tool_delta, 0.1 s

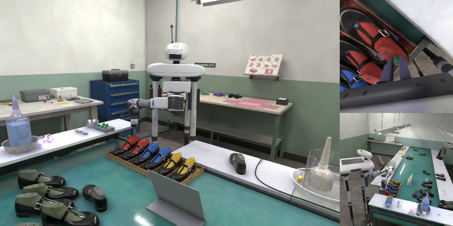R -238 514 1421, 0 100 0, -16 0 99, 14. Base. Camera 1326, 0 24 97, 100 -2 0

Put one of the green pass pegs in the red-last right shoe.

R500500500500500500516 B500500500
